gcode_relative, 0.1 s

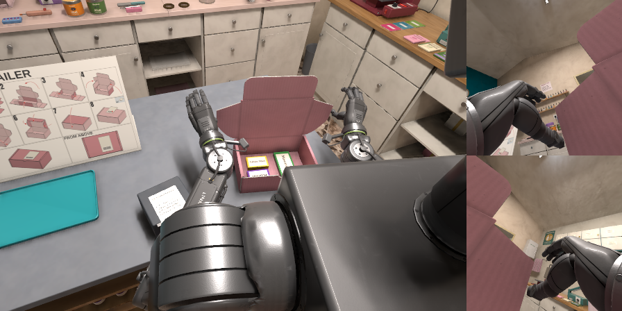R 597 -224 195, 94 1 -34, 32 -34 88, 58, tips 13 4 105, 17 74 105, 4 74 105, -11 75 103, -23 76 91. L 591 188 197, 94 1 -34, -32 -34 -88, 74, tips 13 4 105, 18 -83 106, 3 -83 105, -10 -82 102, -23 -84 88. Base. Camera -29 213 685, 65 -12 -75, -13 -99 5

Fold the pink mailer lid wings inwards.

T1 G91 G1 X0.0 Y0.0 Z0.0 A0.0 B0.0 C0.0 S57.4
T2 G91 G1 X0.0 Y0.0 Z0.0 A0.0 B0.0 C0.0 S62.8
T2 M100 (thumb) 0.0 3.8 0.2
T2 M100 (middle) 0.0 -3.9 0.0
T2 M100 (ring) 0.0 2.7 0.0
